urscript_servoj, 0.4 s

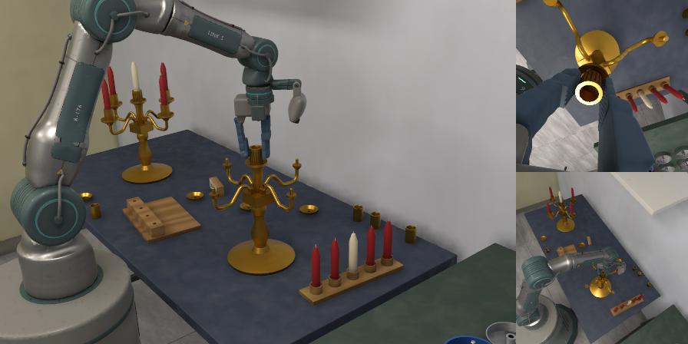R joints 6 19 97 0 63 131, 557 -58 298, 1 -1 -100, 69 -72 1, 32. Torso joints 125. Base. Camera -338 -1149 841, 58 72 -39, 77 -64 -5
servoj([0.1061, 0.3396, 1.6976, -0.0072, 1.0949, 2.2778])
rq_move(165)
set_torso([0.125])
set_base([0.000, 0.000, 0.0000])

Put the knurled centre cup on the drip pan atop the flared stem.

servoj([0.1156, 0.3253, 1.7173, -0.0086, 1.0933, 2.8348])
rq_move(254)
set_base([0.000, 0.000, -0.0001])
